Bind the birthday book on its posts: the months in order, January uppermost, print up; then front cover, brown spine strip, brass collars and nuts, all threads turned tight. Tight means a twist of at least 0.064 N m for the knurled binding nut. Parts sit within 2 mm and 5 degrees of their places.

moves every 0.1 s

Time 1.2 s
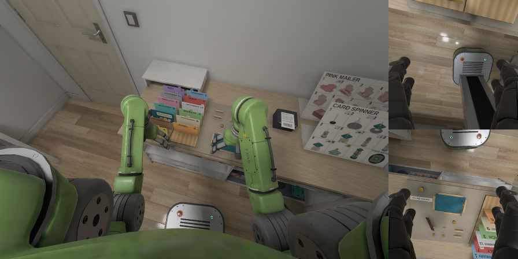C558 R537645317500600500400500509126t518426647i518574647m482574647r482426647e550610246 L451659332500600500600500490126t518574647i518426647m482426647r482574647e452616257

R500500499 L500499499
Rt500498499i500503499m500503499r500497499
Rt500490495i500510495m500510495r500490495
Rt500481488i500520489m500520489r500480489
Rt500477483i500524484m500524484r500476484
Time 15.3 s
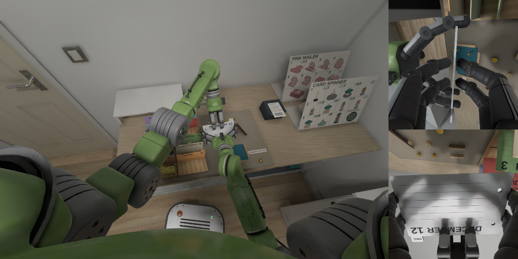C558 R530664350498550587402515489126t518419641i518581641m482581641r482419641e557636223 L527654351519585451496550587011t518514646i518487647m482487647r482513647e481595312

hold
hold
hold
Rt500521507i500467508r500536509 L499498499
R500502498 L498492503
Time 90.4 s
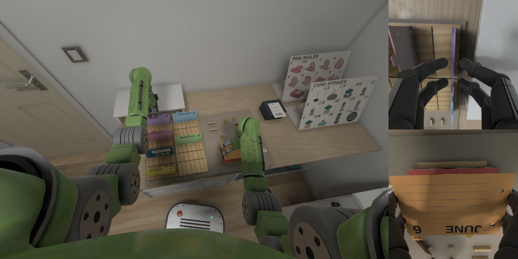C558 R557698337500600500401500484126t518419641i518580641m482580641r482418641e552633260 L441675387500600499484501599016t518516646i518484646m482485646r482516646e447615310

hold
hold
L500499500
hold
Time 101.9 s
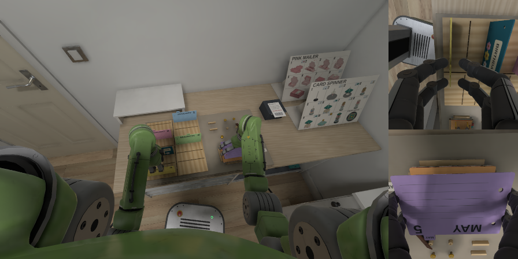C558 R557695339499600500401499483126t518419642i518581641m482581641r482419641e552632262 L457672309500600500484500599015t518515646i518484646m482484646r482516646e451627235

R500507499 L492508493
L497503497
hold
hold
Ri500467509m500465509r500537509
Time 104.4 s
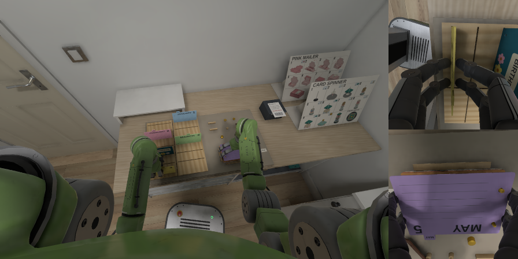C558 R557703338501600498401501484126t518419641i518581641m482581641r482418641e552633263 L455687308500600500484500599004t518510646i518489646m482489646r482511646e451632231

R500509499t500510504i500483506m500481507r500520507 Lt500496500i500504500m500504500r500496500
Rt500503502i500494503m500494503r500507503 Lt500496500i500504500m500504500r500495500
Rt500499500i500501500m500501500r500499500 Lt500501500i500501500m500501500r500498500
Rt500499499i500501499m500501499r500499499 Lt500493496i500512494m500512494r500488494
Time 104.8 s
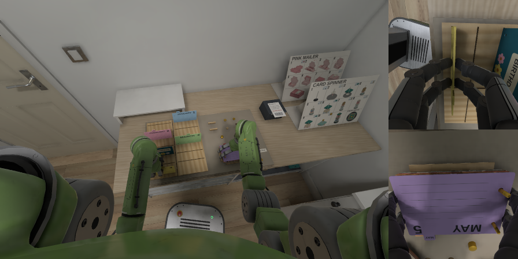C558 R557705338501600498401500484126t518417640i518583641m482583641r482416640e552634263 L455687308500600500484500599000t518508647i518492647m482492647r482508647e451632231

Rt500499499i500501499m500501499r500499499 Lt500484491i500524486m500524486r500477486
Rt500498498i500501498m500501498r500499498 Lt500478487i500531479m500531479r500469479
Rt500496497i500503497m500503497r500497497 Li500530481m500530481r500470481
Ri500503498r500497498 Lr500471481
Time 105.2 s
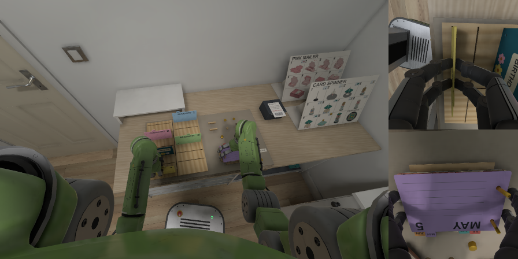C558 R557705338501600498401501484126t518415638i518585638m482585638r482414638e552634263 L455687308500600500484500599000t518506645i518494645m482494645r482506645e451632231

Rt500496498i500504499m500503499r500497499 L500498499
Rt500497499i500504499m500503499r500497499 L500491499t500480489
R500499499t500497499i500503499m500503499 L501481499
R500495499r500498499 L505467501
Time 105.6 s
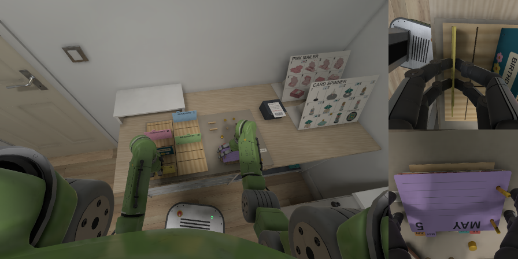C558 R557705338501600498401501484126t518410636i518590637m482589637r482411636e552634263 L455684308500600500484500599000t518506645i518494645m482494645r482506645e451631231

R500489499i500501499m500502499 L512456502
R500479499 L520451504
R500471498 L526452505
R499467497504500500500 L530455509498500499500
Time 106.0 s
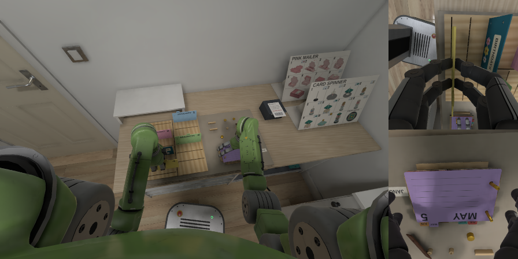C558 R557697338501600499401501484126t518409636i518590636m482591636r482409636e552633262 L462665310499600500484500599000t518506645i518494645m482494645r482506645e449623236

R497468495509500500500 L532461514497500498500
R495474494512499501500 L535474525494501497500
R494480494513499501500 L537486534492501496500
R495485494513499500500 L537494540490501495500
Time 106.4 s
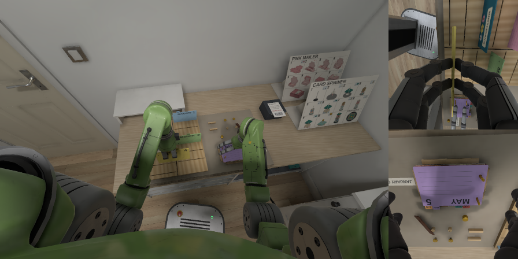C558 R555686337500599514401502484126t518409636i518591636m482591636r482409636e551633252 L476654319502600492485508598000t518506645i518494645m482494645r482506645e453612254

R495486494514499500500 L537497542489502494500
R494486494514499501500 L537498543489502494500
R494486494514499501500 L537499542490501494500
R493486494514499500500 L539499539491501494500
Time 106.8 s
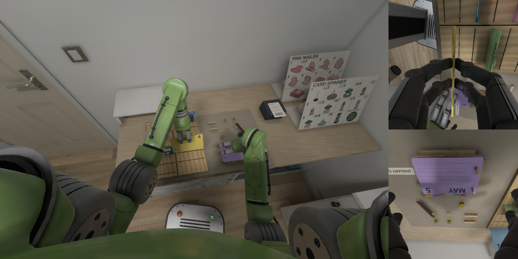C558 R553681335499595533402505483126t518409636i518591636m482591636r482409636e550634239 L491653335509596475488526596000t518506645i518494645m482494645r482506645e461604278

R492486494514499500500 L542499535491501494500
R490485496514500501500 L546500529491501494500
R489485497514500501500 L549501524491501494500
R488485498514499500500 L551502519491501494500
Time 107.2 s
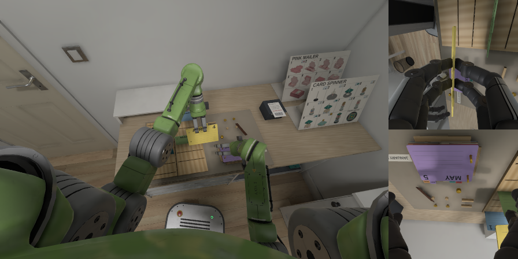C558 R549674334499586550402508484126t518409636i518591636m482591636r482409636e550634227 L510654347515591461492540591000t518506645i518494645m482494645r482506645e471598300

R487485498514499500500 L549502515492501495500
R485485500514499501500 L538502511494501496500
R483485501514499501500e504498489 L525501507497500497500e515498519
R481485501514499500500e511495484 L512500503
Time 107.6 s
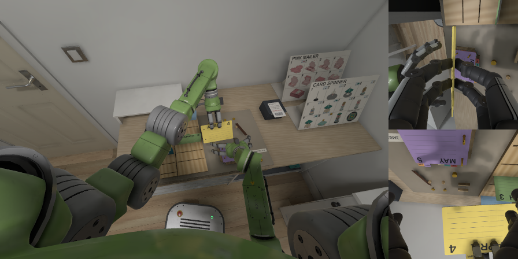C558 R543668335498575566402511485126t518409636i518591636m482591636r482409636e553633218 L525654351518585451496550586000t518506645i518494645m482494645r482506645e481593312

R479484502515499500500e513496487 L503500501500499498500
R478483503515499500500 L499499500
R478485503514499500500
R479485504513499501500 L499499500501500500500
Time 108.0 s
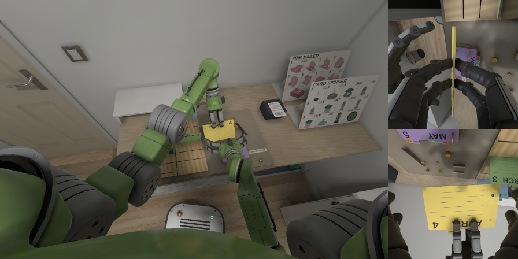C558 R535661337497561579402514486126t518409636i518591636m482591636r482409636e559631214 L527654352520585451496551586000t518506645i518494645m482494645r482506645e481593314

R482487504511499501500
R487490503508499500500
R491494501506500500500
hold
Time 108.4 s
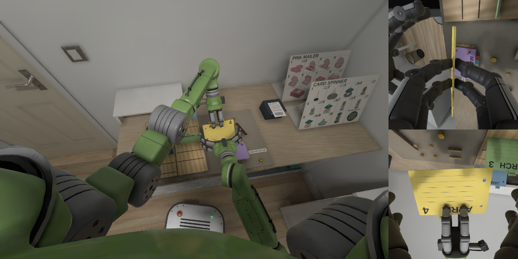C558 R529656338496551586402515487126t518409636i518591636m482591636r482409636e563632214 L527654352519585452496550587000t518506645i518494645m482494645r482506645e481593313

R498499499
hold
hold
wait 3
R499500498
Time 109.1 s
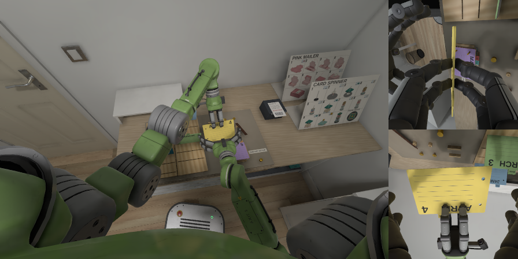C558 R529656338496550587402515488126t518409636i518591636m482591636r482409636e563632214 L527654352519585452496550587000t518506645i518494645m482494645r482506645e481593313

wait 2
R499499499
hold
R499500502
R500503507
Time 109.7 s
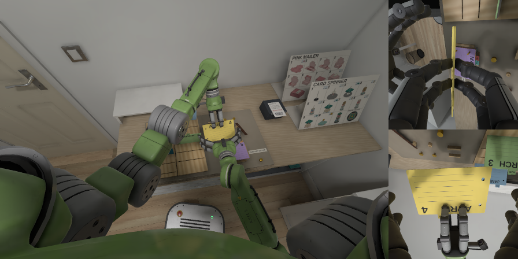C558 R529657339496550587402515487126t518409636i518591636m482591636r482409636e563632214 L527654352519585452496550587000t518506645i518494645m482494645r482506645e481593313

R501508515499500499500
R501513524498499499500
R501514526498499499500
R501511520498500499500
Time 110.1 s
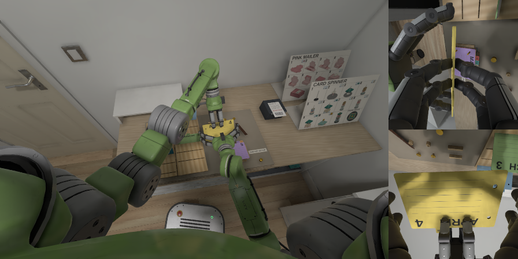C558 R530662348496552585402516486126t518409636i518591636m482591636r482409636e558635221 L527654352519585452496550587000t518506645i518494645m482494645r482506645e481593313

R501506511
hold
R500500499
hold
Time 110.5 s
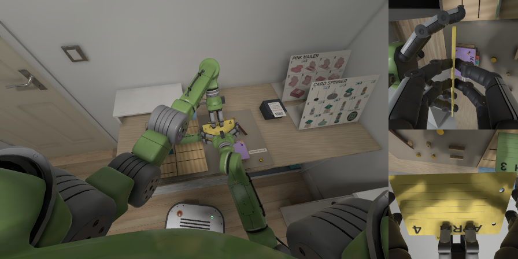C558 R530663350497553585402516486126t518409636i518591636m482591636r482409636e556636224 L527654352519585452496550587000t518506645i518494645m482494645r482506645e481593313

Rt500506504i500495504m500494504r500505504
Rt500512508i500489508m500489508r500511508
R499500500t500511508i500488508m500488508r500512508
Rt500504502i500491504m500492504r500509504
